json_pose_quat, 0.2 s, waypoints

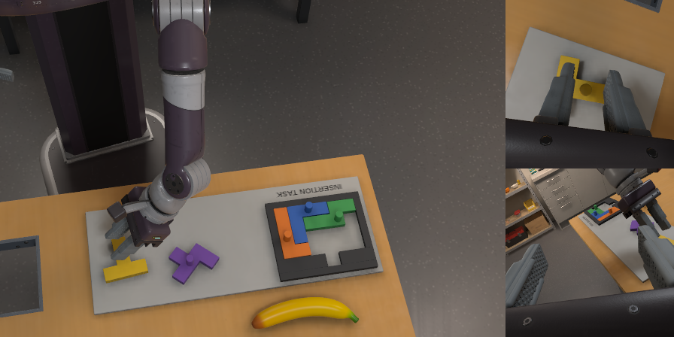R 274 -209 263, 50 86 -14, 84 -52 -18, 94. L 512 -79 80, -1 -59 -81, -100 2 0, 32. Camera 1119 -121 1414, -44 21 -87, 34 94 6
{"right": {"position": [0.274, -0.209, 0.263], "rotation": [0.377, -0.686, -0.315, -0.536], "gripper": 0.094}, "left": {"position": [0.512, -0.079, 0.080], "rotation": [0.222, 0.665, -0.678, 0.220], "gripper": 0.032}}

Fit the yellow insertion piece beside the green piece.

{"right": {"position": [0.275, -0.209, 0.263], "rotation": [0.377, -0.686, -0.315, -0.537]}, "left": {"position": [0.512, -0.079, 0.079], "rotation": [0.221, 0.666, -0.678, 0.221]}}
